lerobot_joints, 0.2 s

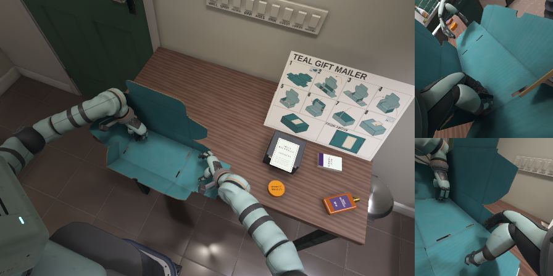R joints 60 81 -66 116 82 -20 45, 503 -185 851, -4 52 -85, 93 34 16, 68, tips 13 0 105, 18 80 105, 3 80 105. L joints 63 35 -39 86 102 -102 0, 540 96 813, -4 25 -97, -15 96 25, 0, tips 16 -34 103, 17 -43 103, 5 -44 103. Torso joints 181. Base. Camera 176 -321 1686, 46 17 -87, 37 -93 2
{"right_j1.pos": 59.7, "right_j2.pos": 81.5, "right_j3.pos": -66.2, "right_j4.pos": 115.8, "right_j5.pos": 82.5, "right_j6.pos": -20.1, "right_j7.pos": 44.8, "right_grip.pos": 84, "right_thumb_x.pos": 12.9, "right_thumb_y.pos": -0.3, "right_thumb_z.pos": 104.8, "right_index_x.pos": 17.6, "right_index_y.pos": 80.2, "right_index_z.pos": 105.3, "right_middle_x.pos": 3.5, "right_middle_y.pos": 80.2, "right_middle_z.pos": 105.2, "left_j1.pos": 62.8, "left_j2.pos": 34.8, "left_j3.pos": -39.4, "left_j4.pos": 85.8, "left_j5.pos": 102.0, "left_j6.pos": -102.3, "left_j7.pos": -0.2, "left_grip.pos": 0, "left_thumb_x.pos": 15.7, "left_thumb_y.pos": -33.5, "left_thumb_z.pos": 103.0, "left_index_x.pos": 17.3, "left_index_y.pos": -43.0, "left_index_z.pos": 102.7, "left_middle_x.pos": 4.6, "left_middle_y.pos": -43.6, "left_middle_z.pos": 103.2, "t1.pos": 180.8, "forward.pos": 0.0, "left.pos": 0.0, "turn_left.pos": 0.0}

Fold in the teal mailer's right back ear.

{"right_j1.pos": 51.8, "right_j2.pos": 83.1, "right_j3.pos": -60.4, "right_j4.pos": 111.0, "right_j5.pos": 112.7, "right_j6.pos": -14.2, "right_j7.pos": 14.6, "right_grip.pos": 87, "right_thumb_x.pos": 13.0, "right_thumb_y.pos": -1.8, "right_thumb_z.pos": 104.5, "right_index_x.pos": 17.5, "right_index_y.pos": 81.2, "right_index_z.pos": 105.1, "right_middle_x.pos": 3.5, "right_middle_y.pos": 80.3, "right_middle_z.pos": 105.2, "left_j1.pos": 62.5, "left_j2.pos": 34.4, "left_j3.pos": -39.6, "left_j4.pos": 84.8, "left_j5.pos": 101.3, "left_j6.pos": -102.1, "left_j7.pos": -1.0, "left_grip.pos": 0, "left_thumb_x.pos": 17.7, "left_thumb_y.pos": -62.6, "left_thumb_z.pos": 86.0, "left_index_x.pos": 16.3, "left_index_y.pos": -28.3, "left_index_z.pos": 95.3, "left_middle_x.pos": 3.9, "left_middle_y.pos": -37.4, "left_middle_z.pos": 100.0, "t1.pos": 180.3, "forward.pos": -0.1, "left.pos": 0.0, "turn_left.pos": 0.0}
